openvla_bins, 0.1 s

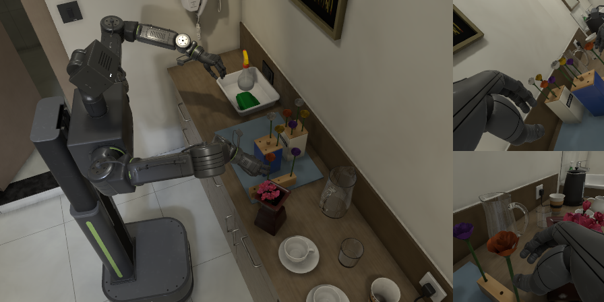R 144 56 1507, 60 16 78, 59 56 -57, 23, tips 13 23 105, 20 57 106, 5 58 105, -9 33 55, -18 33 50. L -31 -314 1665, 47 73 49, -74 3 67, 24, tips 12 -21 105, 20 -58 105, 5 -57 105, -8 -34 55, -18 -33 50. Base. Camera 1394, -4 -64 -76

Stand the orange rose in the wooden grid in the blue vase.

132 127 131 128 128 128 63 128 128 128 128 128 128 128 128 128 128 129 129 128 128 128 128 128 128 128 128 128 75 128 128 128 128 128 128 128 128 128 128 128 128 128 128 128 128 128 128
